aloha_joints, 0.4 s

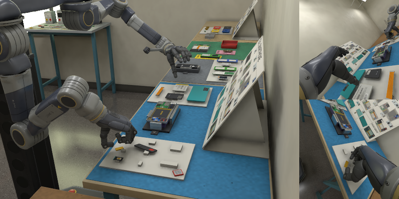R joints -1 6 16 119 28 -99 -42, 399 -185 18, 0 0 -100, 79 62 0, 18, tips 17 24 106, 17 70 108, 7 44 74, -10 40 66, -21 39 59. L joints 79 89 -128 78 -154 -64 -130, 476 303 117, 43 -64 -64, -36 53 -77, 96, tips 15 12 123, 21 -106 124, 4 -106 125, -13 -107 122, -28 -104 102. Torso joints 542. Base. Camera 749 -922 528, -29 87 -40, 95 30 -4
[1.383, 1.559, -2.237, 1.366, -2.696, -1.123, -2.278, 1.00, 0.015, 0.012, 0.123, 0.021, -0.106, 0.124, 0.004, -0.106, 0.125, -0.013, -0.107, 0.122, -0.028, -0.104, 0.102, -0.016, 0.098, 0.271, 2.075, 0.487, -1.727, -0.738, 0.19, 0.017, 0.024, 0.106, 0.017, 0.070, 0.108, 0.007, 0.044, 0.074, -0.010, 0.040, 0.066, -0.021, 0.039, 0.059, 0.542, 0.000, 0.000, 0.000]

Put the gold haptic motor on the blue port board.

[1.383, 1.559, -2.237, 1.367, -2.696, -1.123, -2.278, 1.00, 0.015, 0.012, 0.123, 0.021, -0.106, 0.124, 0.004, -0.106, 0.125, -0.013, -0.107, 0.122, -0.028, -0.104, 0.102, -0.016, 0.086, 0.270, 2.069, 0.488, -1.710, -0.747, 0.19, 0.017, 0.024, 0.106, 0.017, 0.071, 0.108, 0.007, 0.044, 0.073, -0.010, 0.040, 0.066, -0.021, 0.039, 0.059, 0.542, 0.000, 0.000, 0.000]
